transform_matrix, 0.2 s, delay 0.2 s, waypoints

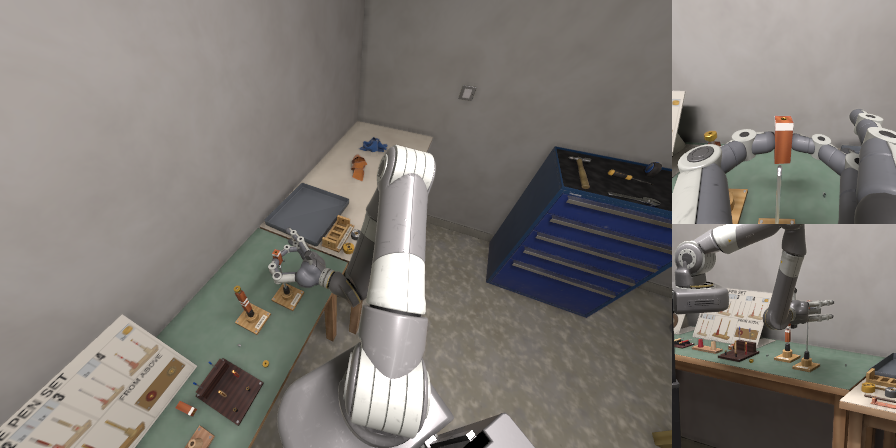R 558 43 1130, 82 58 0, 58 -82 0, 15, tips 0 -21 157, 30 95 177, 0 17 159, -30 95 177. Base. Camera 10 118 1834, 60 -33 -73, -48 -88 0
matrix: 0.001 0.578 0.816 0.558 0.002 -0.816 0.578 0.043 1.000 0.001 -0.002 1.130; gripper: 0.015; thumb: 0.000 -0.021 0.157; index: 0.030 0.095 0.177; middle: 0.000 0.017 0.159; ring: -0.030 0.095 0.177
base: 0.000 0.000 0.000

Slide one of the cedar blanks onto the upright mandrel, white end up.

matrix: 0.005 0.504 0.864 0.556 -0.002 -0.864 0.504 0.044 1.000 -0.004 -0.004 1.122; gripper: 0.001; thumb: 0.000 -0.016 0.155; middle: 0.000 0.009 0.155
base: 0.000 0.000 0.001
